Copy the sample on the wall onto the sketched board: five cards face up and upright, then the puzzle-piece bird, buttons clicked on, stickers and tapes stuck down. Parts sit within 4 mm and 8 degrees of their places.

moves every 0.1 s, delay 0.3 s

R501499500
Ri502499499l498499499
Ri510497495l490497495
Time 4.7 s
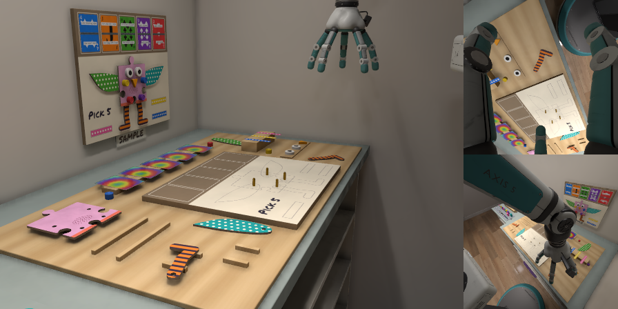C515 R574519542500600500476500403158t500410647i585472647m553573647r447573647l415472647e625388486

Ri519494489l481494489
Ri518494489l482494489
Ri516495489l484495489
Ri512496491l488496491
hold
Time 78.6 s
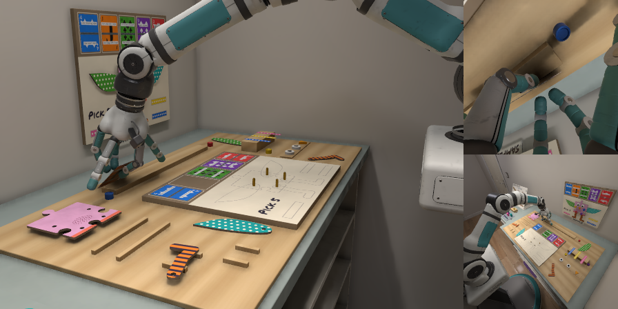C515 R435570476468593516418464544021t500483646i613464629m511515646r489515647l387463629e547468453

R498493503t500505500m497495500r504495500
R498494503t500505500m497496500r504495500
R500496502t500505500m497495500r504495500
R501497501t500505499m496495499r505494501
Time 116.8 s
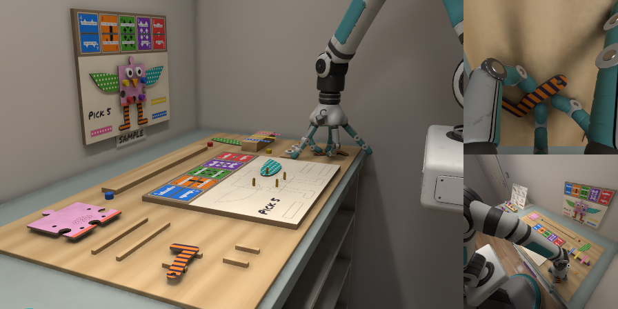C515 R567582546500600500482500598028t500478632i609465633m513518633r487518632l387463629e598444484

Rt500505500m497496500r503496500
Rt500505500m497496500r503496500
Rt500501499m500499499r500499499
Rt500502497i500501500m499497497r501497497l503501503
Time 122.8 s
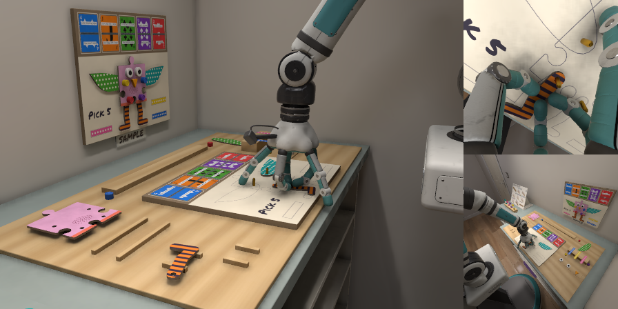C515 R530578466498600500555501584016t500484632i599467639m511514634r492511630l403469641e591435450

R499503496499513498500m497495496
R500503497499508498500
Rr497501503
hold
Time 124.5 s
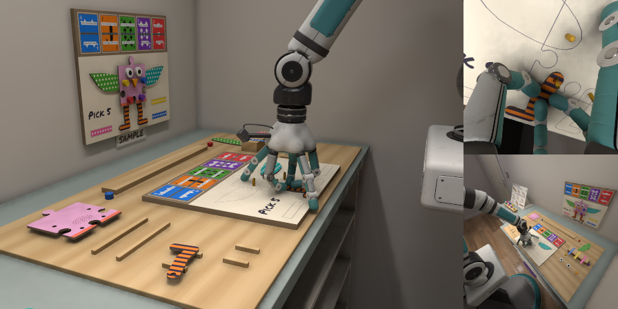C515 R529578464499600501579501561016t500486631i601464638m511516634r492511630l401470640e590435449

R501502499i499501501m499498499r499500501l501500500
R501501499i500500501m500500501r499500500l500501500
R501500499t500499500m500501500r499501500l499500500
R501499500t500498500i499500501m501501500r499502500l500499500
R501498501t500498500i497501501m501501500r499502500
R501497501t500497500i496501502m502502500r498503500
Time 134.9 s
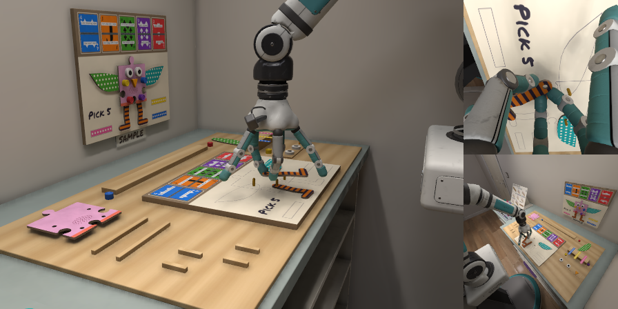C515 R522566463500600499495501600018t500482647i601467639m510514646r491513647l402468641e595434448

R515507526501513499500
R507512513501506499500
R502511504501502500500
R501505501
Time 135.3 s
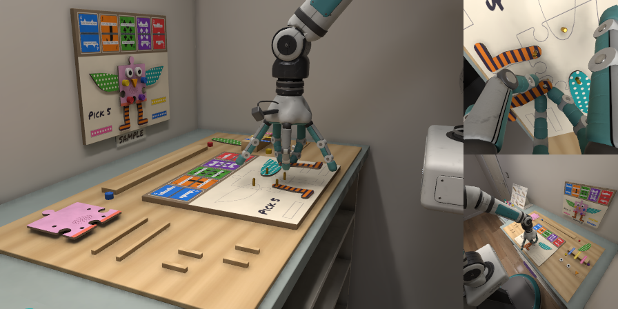C515 R531568479500600499524501597018t500482647i601467639m511514647r491513647l402468641e597434452

hold
hold
R501503500500498500500
R501508500
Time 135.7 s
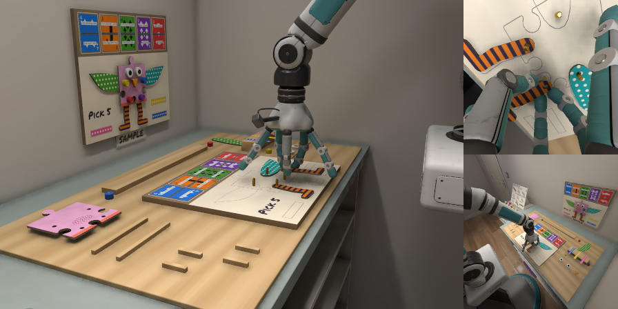C515 R531571481500600500526500597018t500482647i601467639m511514647r491513647l402468641e595434453

R501509500500499500500
R501507500
R502504500m498496498r500496499
hold
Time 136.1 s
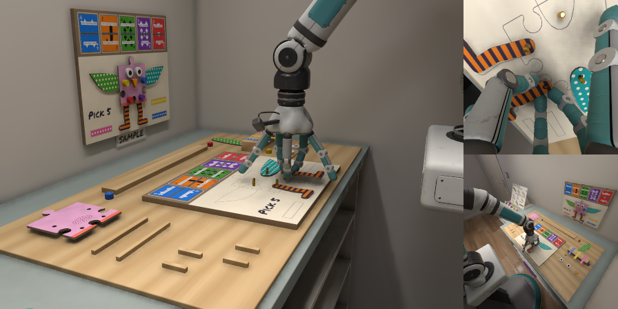C515 R531574481500600500524500597018t500482647i601467639m511514647r491513647l402468641e593435454

hold
Rt500503499i502499499m499498499r500498499
Rt500501500i501500500m501500500r499500500
Rt500499500
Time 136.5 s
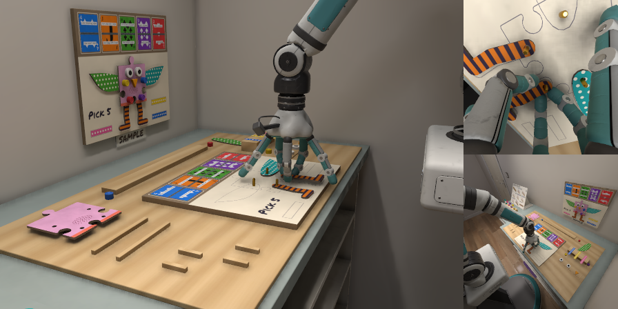C515 R531575481500600500524500597018t500482647i601467639m510514647r491513647l402468641e592435454

Rm501501500r499501500
Rt500499500m501501500r499501500
Rt500499500r499502500
Rt500494500m504505500r496505500l499500499
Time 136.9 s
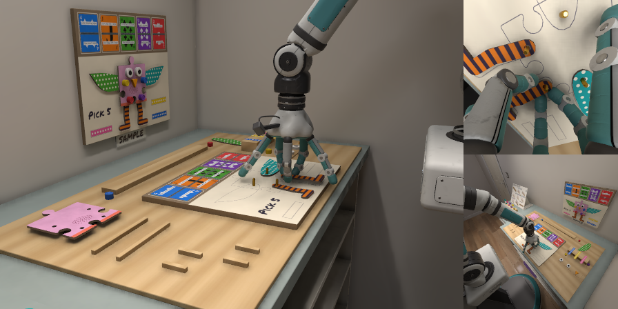C515 R531575481500600500524500597020t500481647i600468640m511514647r490514647l402468641e593435454

Rt500492500i506498495m505506500r494507500l492498495
Ri508497493m504505500r496505500l489497492
Rt500495500i507498495m501502500r498502500l489497492
Ri506498495l495498496
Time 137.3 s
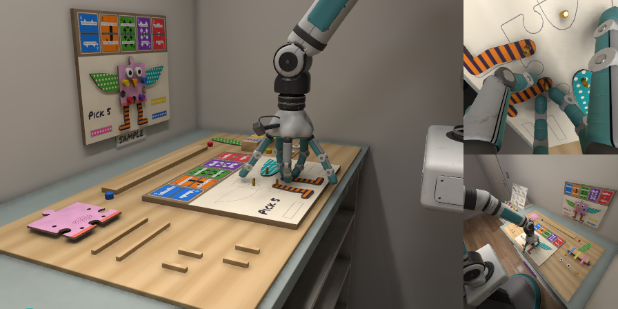C515 R532575480500600500524500597029t500476647i600468640m514518647r487518647l400467639e592435454

Rt500500499i510497491l494498494
Rt500503499i507497493m498498499r502498499l496499496
Rt500508497i501499499m496495497r504495497l500500499
Rt500511496i494502505m494493496r506492496l506502505
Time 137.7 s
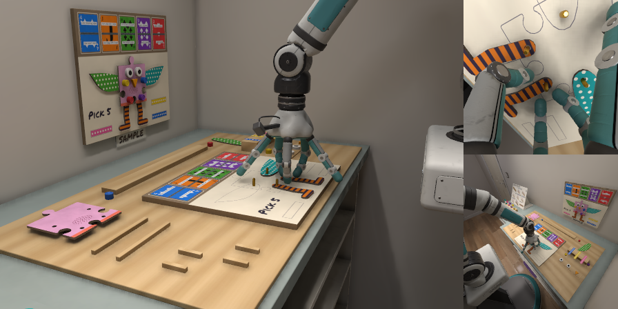C515 R531575481500600500524500597035t500472646i607465634m515520647r485520647l390464632e592435454

R501494501t500498501i502500498m500501501r500500501l498499499
R500486501t500498503m502502502
R499481504500499501500t500496502i505498496m502502502r498503502
R498482507t500504499i499500501m498497499r502497499l502501502
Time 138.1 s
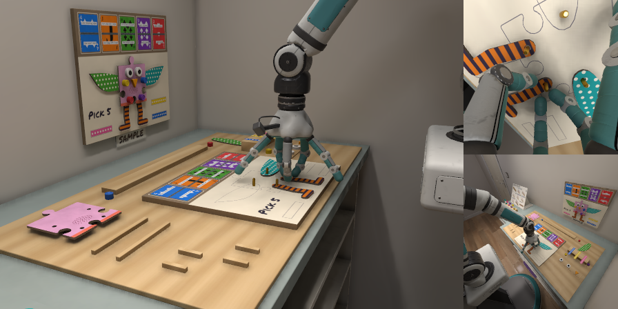C515 R531574481500600500524500597021t500480644i608465634m511515644r490514644l391465633e593435454

R494485517500499502500t500501501i501500500m500501501r499501501l499500499
R487490531501497503500t500502499i499500500m499499499r501498499l501500500
R482494542502496504500t500499501i501499499m501502501r499502501l498499498
R479496548502496505500
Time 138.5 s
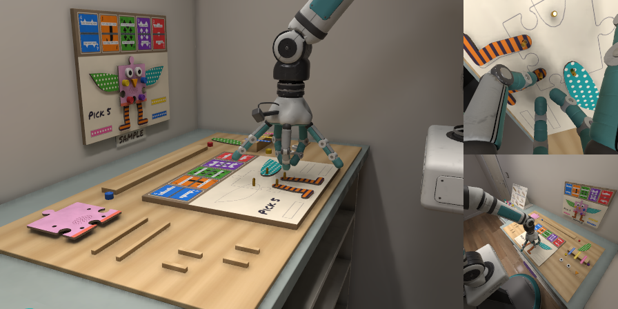C515 R530567484498600500522500597024t500479646i611464630m512516646r488516646l389464631e597434453

R478497550502496506500i501500499
R478497550503496506500r499501500
R478497550503495506500
R478496549503495506500
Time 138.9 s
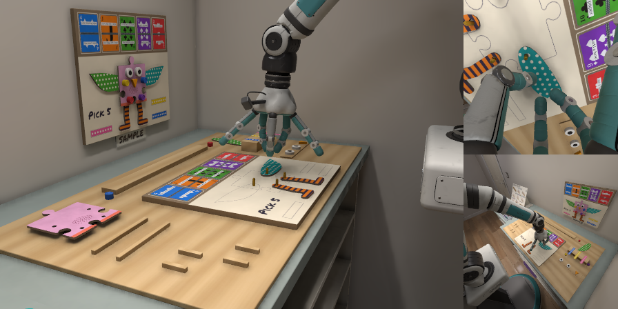C515 R520565505491600502516499599027t500478646i612463629m512517646r488517647l387463628e591437461

R478497550503496506500
R478497550503496506500
R478497550503496506500
R478496549502496506500
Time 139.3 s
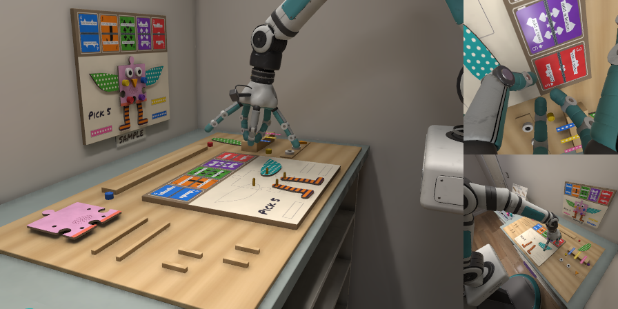C515 R509564527482598505510497599028t500478646i612464629m512518646r487518646l387463629e584443471

R478497549502495506500
R478497549503495506500
R478497549503496506500
R478496549503496506500
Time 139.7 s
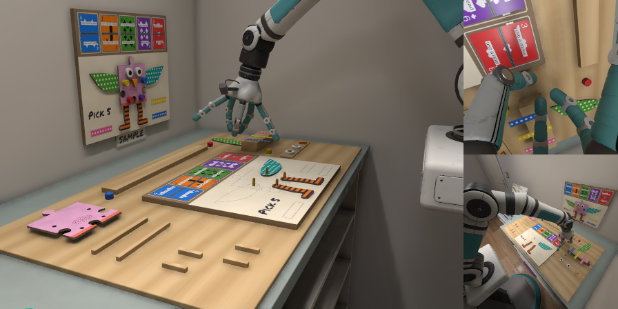C515 R499563550474596506503494600028t500478646i612464629m512518646r487518646l387463629e578452483

R478497549503496506500
R479497548503496506500
R482497540502497505500
R488497528502498504500
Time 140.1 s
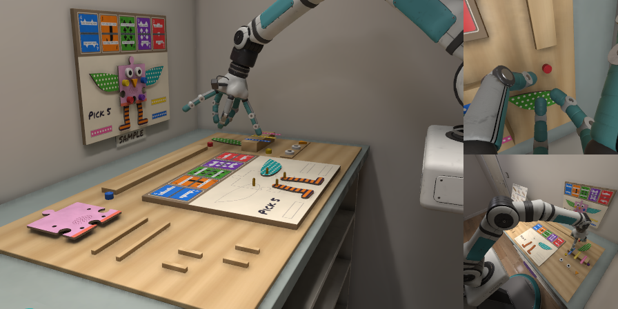C515 R488562572466594508497491600028t500478646i612464629m512518646r487518646l387463629e573465496

R493498515
R498498506501499501500
hold
hold
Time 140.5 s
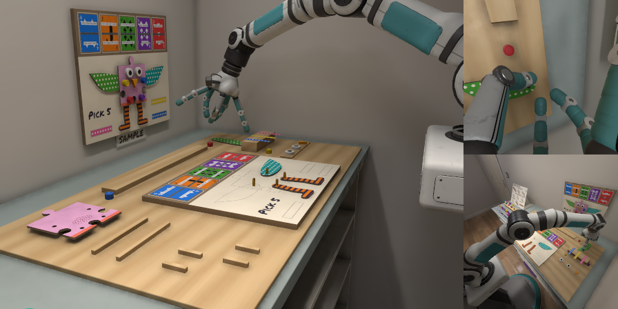C515 R482561585461592508494489599028t500478646i613464629m512518646r487518646l387463629e569478503

hold
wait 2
R500498498
hold
hold
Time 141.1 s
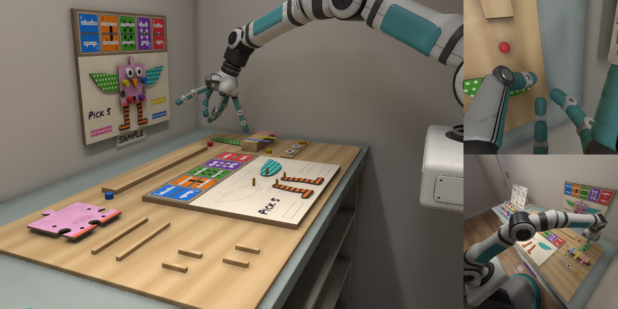C515 R482561586460591508493488599028t500478646i613464629m512518646r487518646l387463629e569478504

hold
R501510499
R501521499
R500522499
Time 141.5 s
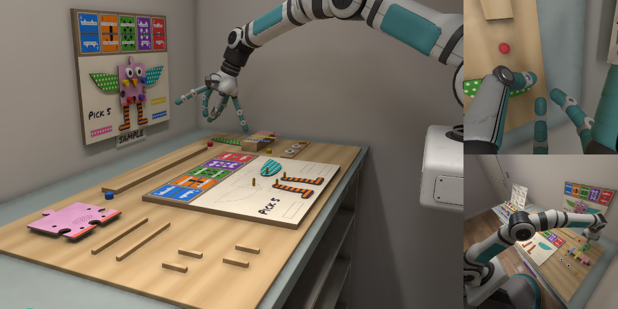C515 R482561585460591508493488599028t500478646i613464629m512518646r487518646l387463629e569478503

R500516499
R497509498501501500500
R493503498
R490499499
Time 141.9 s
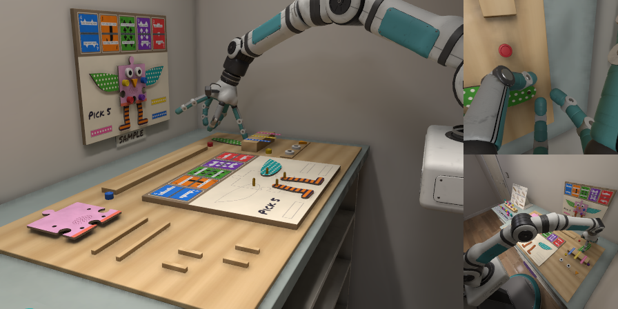C515 R482569585460591508493488599028t500478646i613464629m512518646r487518646l387463629e568481505

R489499499
R489499499
R490499499
R490498499
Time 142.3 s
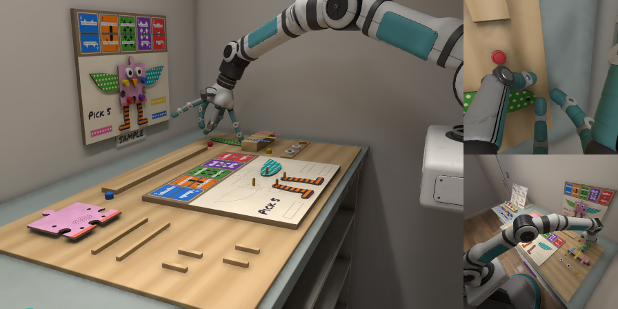C515 R478571585461591509494487599028t500478646i613464629m512518646r487518646l386463628e566485505

R492497499
R497489499l501501501
R502481499
R503477500
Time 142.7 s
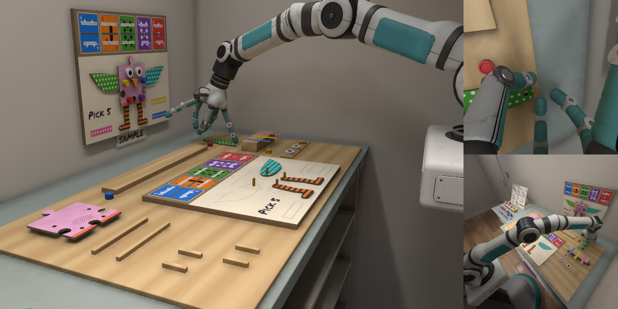C515 R473570585461591509494487599028t500478646i613464629m512518646r487518646l386463628e564489505

R502478500
R500486499
hold
R501499499
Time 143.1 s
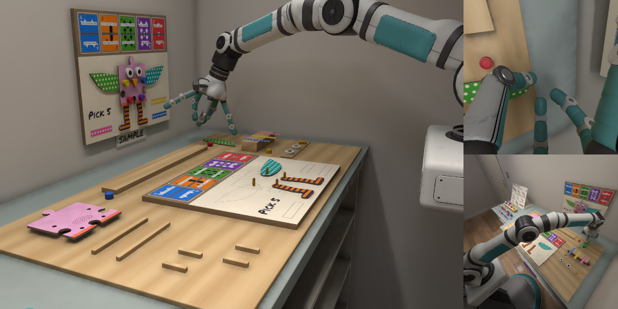C515 R473562585460591509494487599028t500478646i613464629m512518646r487518646l388464629e565486504

hold
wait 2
R501495499
R501493499
R501494499
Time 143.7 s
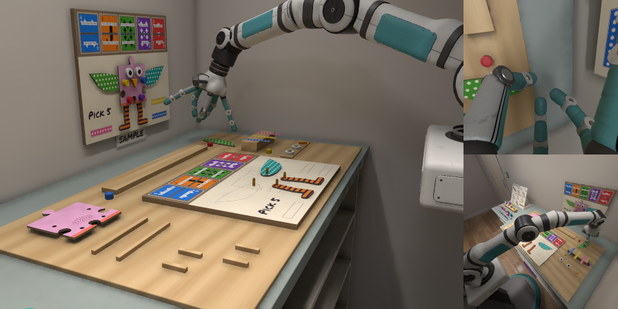C515 R473561585461591509494487599028t500478646i613464629m512518646r487518646l388464629e565485504

hold
hold
hold
Rt500497501m502503501r498503501
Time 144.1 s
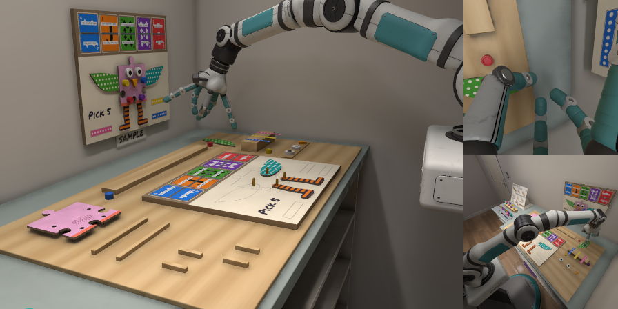C515 R473559585461591509494487599028t500478646i613464629m512518646r487518646l388464629e565485504

Rt500482506m512516506r489516506
Rt500463507m523531506r479529506
Rt500449502m534547500r468545501
Rt500457497m525534498r475535498
Rt500472495m517523495r483523496
Rt500484495m509513495r489514495
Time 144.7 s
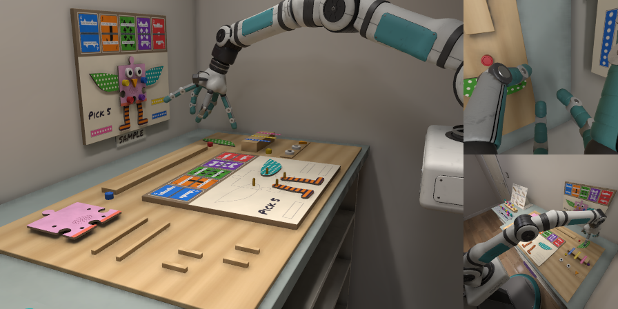C515 R473559585461591509494487599079t500451654i613464629m528539653r473538653l388464629e565485504

Rt500490496
Rr496505497
Rt500497499
R500500494499503499500t500509500m499498499r502498499
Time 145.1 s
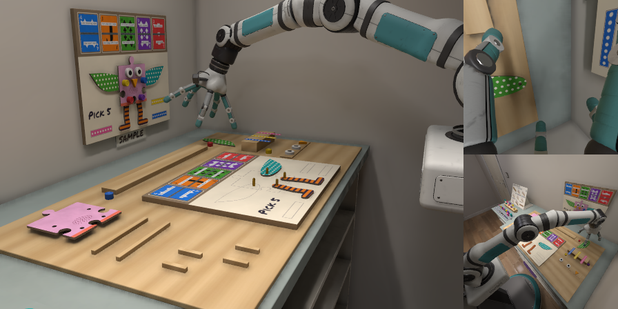C515 R473559585461591509494487599157t500413648i613464629m551570648r449569649l388464629e565485504

R499502484497509495500t500513500m496495500r504495500
R498504470494517490500t500512500m495492500r505493500l500499500
R498507458491524486500t500508500m494492500r506492500
R497509451490528484500t500506500m494491500r506492500
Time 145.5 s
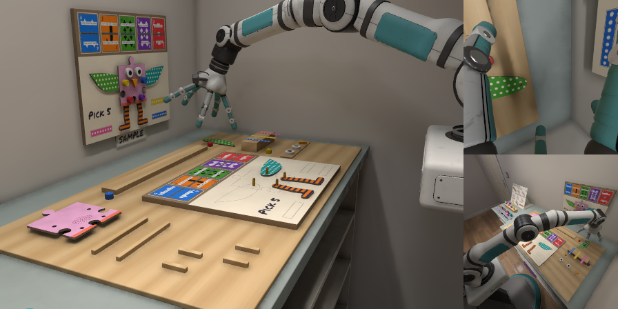C515 R473559583462592509498489599157t500415647i613464629m551571647r449571647l388464629e564484502

R497509451490529484500t500505500m494491500r506491500
R498507459492525486500t500505500m494491500r506491500
R500505471494518490500t500505500m494491500r507491500
R501503483496510494500t500506500m493491500r507491500
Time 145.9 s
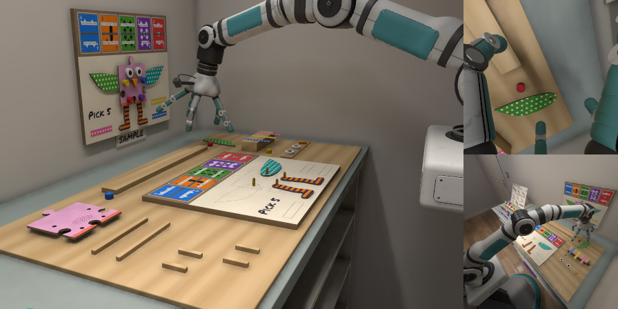C515 R472563565486599506533499594133t500426647i613464629m544560647r456561647l387463629e556484495

R501501493t500507500m493491500r507491500
Rt500508500m493491500r507491500
Rt500508500m493491500r507491500
Rt500508500m493490500r507491500
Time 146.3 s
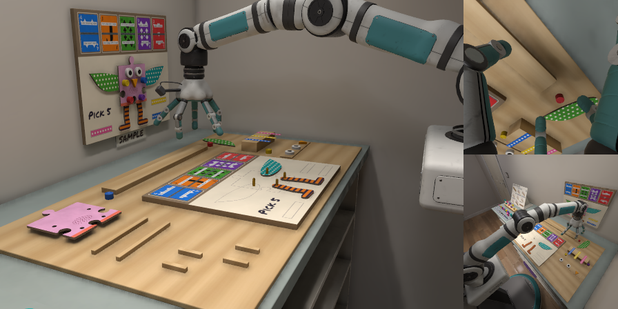C515 R472566554500600500554500584111t500433647i613464629m536550647r464550647l387463629e553488493

Rt500508500m493490497r507490497
Rt500508499m493490492r507490492
R502499500500501500500t500509500m494491490r506491490
Rt500510498m497496494r503496494
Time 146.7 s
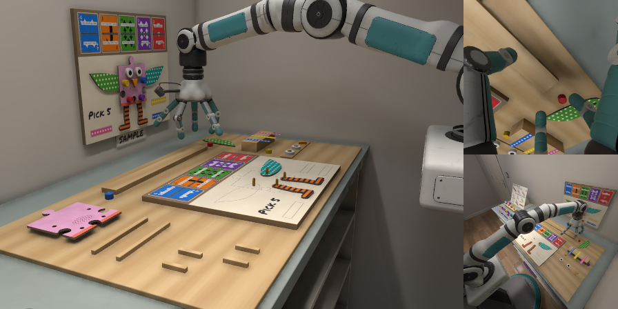C515 R472566554500600500554500584086t500443647i613464629m528539647r472539647l387463629e553488493

Rt500511494m499498496r502498496
Rt500511491
Rt500506494
Rt500505496 B500499500
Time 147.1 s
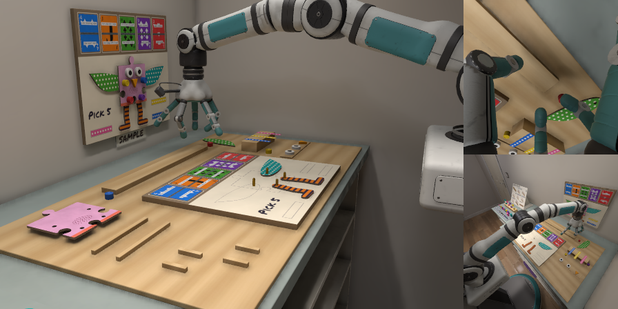C515 R472566554500600500554500584062t500455646i613464629m521529637r479529638l387463629e553488493

Rt500502500i499500502m498498499r501498499l501501501 B500491500
Rt500500501i501500500m499500500r499500500l500501500 B500477500
Rt500500499l499500499 B500462500
Rm501501500 B499451500
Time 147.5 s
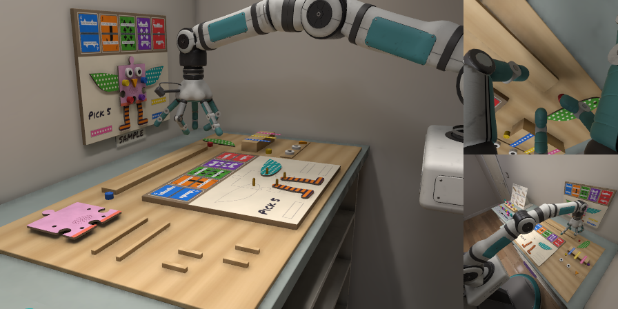C515 R472566554500600500554500584054t500464638i613464629m521528636r480528636l387463629e553488494

Rt500501498 B499447500
B500450500
R500499497 B500458500
B500471500
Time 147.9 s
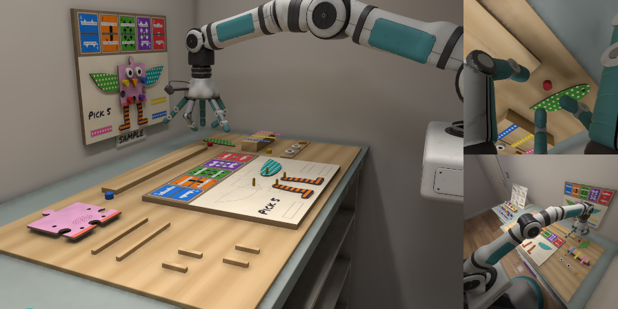C515 R480566570500600500554500584054t500465637i613464629m520528636r479528636l387463629e562488512

B500487500
hold
hold
hold
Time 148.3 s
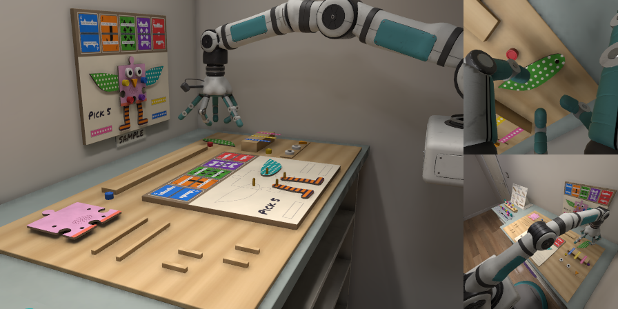C515 R487566586500600499554501584054t500465636i612464630m521528636r479528636l387463629e567488524

hold
hold
hold
hold
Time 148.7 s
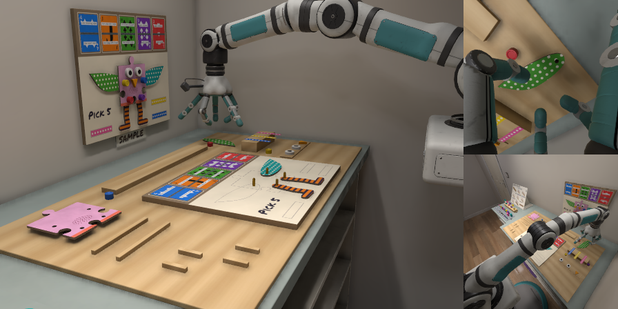C515 R486566584500600500554500584054t500465636i612464630m521528636r479528636l387463629e567488524

R501507499
R500515499
R500520499
R500521499
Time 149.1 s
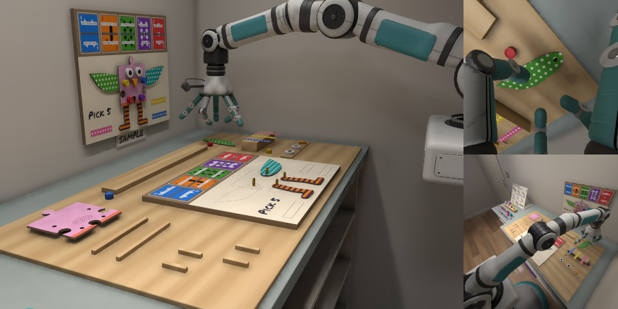C515 R487566585500600500554500584054t500465636i612464630m521528636r479528636l387463629e567489524

R500520499
R501519499
R501515500
R501510500
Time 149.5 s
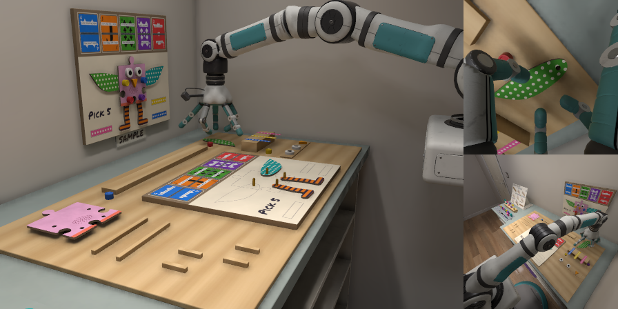C515 R486575585500600500554500584054t500465636i612464630m521528636r479528636l387463629e566493524

hold
R502503500
hold
Rt500499501m500500501r500500501
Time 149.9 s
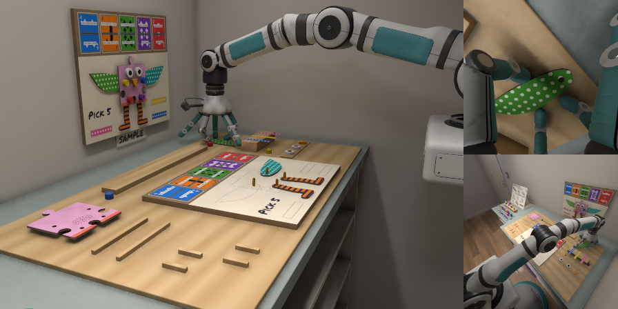C515 R486581584500600500554500584054t500466635i612464630m521528636r479528636l387463629e565495525

Rt500501499m499498498r502498498
Rt500505497m497496497r503496497
hold
Rm497496499r503496499
Rm497497500r501499500
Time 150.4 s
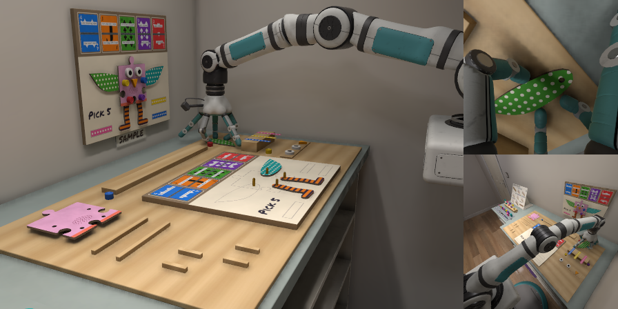C515 R486581584500600500554501584050t500466634i612464630m520527634r481527634l387463629e565495525

Rt500497502m497496500r499501500
Rm497496500r499501500
Rm497495500
Rt500501499m499499499r502498499l501500501
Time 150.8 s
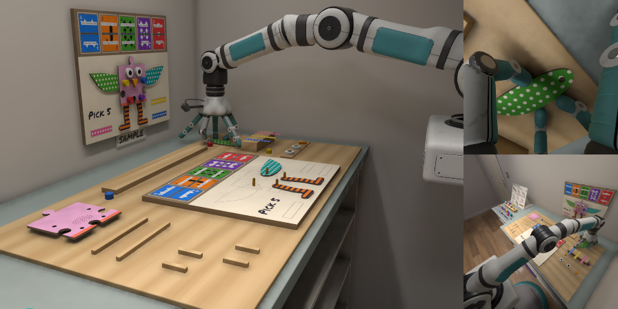C515 R486582584500600500554500584044t500468633i612464630m516522633r482525633l387463629e565495525

Rt500504498i498500502m499498498r503497498l505502504
Ri495501504m499499498l506502505
Ri494502505m499498498r501498499l506502505
Ri495502504l506502505
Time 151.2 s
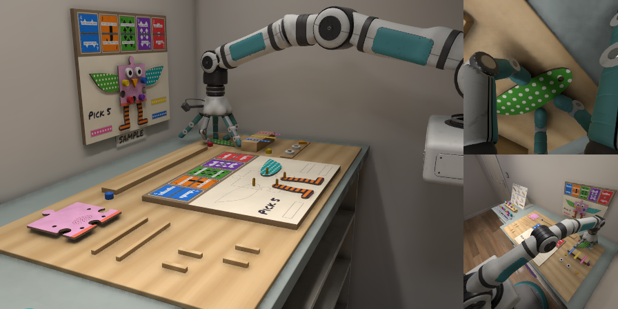C515 R486582585500600500554500584043t500468633i612464630m515521633r482524632l388464630e565495525

Ri494502505r501497499l506502505
Ri494502505l506502505
R501498499
R501491500i499500500m499497499
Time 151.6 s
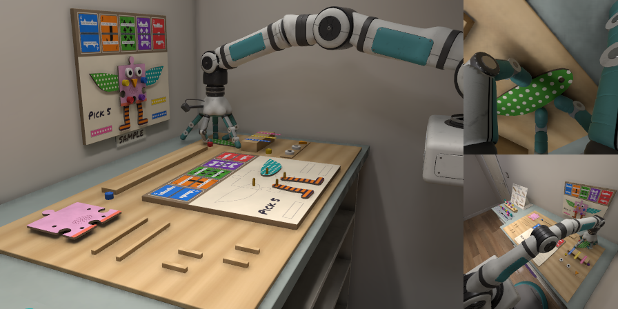C515 R486582584500600500554500584043t500468633i605466636m515522633r483525632l394466635e565495525

R501483500i502499498r500497499l503501502
R501478500i501499499l501500501
R501477499500499500500t500503498i497501502l501500500
R501479498500498500500
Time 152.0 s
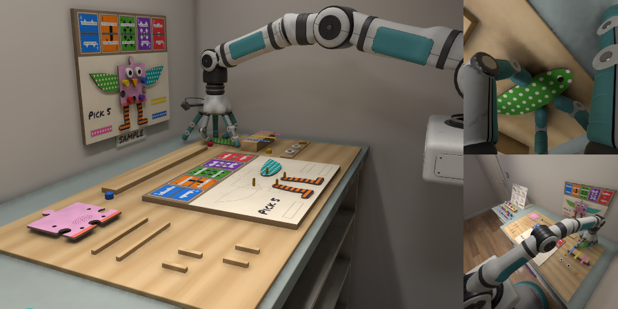C515 R486578584500600500554500584042t500468633i602467638m515521633r483524632l398467638e566493525

R502482496500496500500i498501501l500500499
R503484493500492500500i499501501l503501501
R504487487500485500500i498501501l503501502
R505491475500472500500
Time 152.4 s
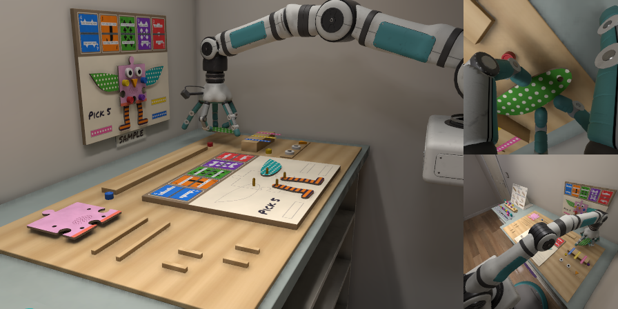C515 R486570584500600500551500586042t500468633i599468640m515521633r483524632l399467639e567489523

R507495463500460500500
R508497458500455500500
R509499458500453500500
R508500458500452500500
